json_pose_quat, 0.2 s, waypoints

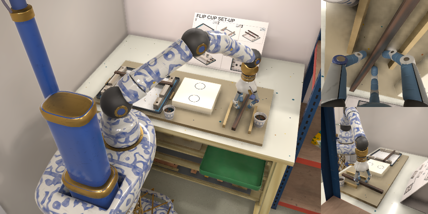R 493 -393 36, 0 0 -100, 10 100 0, 44, tips 0 -30 147, 26 15 146, -26 15 146. Base. Camera -614 -458 995, 68 29 -67, 36 -93 -4
{"arm": {"position": [0.493, -0.393, 0.036], "rotation": [0.001, -0.049, -0.999, -0.002], "gripper": 0.044, "thumb": [0.000, -0.030, 0.147], "index": [0.026, 0.015, 0.146], "middle": [-0.026, 0.015, 0.146]}, "base": [0.000, 0.000, 0.000]}

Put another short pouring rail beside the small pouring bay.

{"arm": {"position": [0.493, -0.393, 0.034], "rotation": [0.000, -0.049, -0.999, -0.001], "index": [0.026, 0.014, 0.146]}}
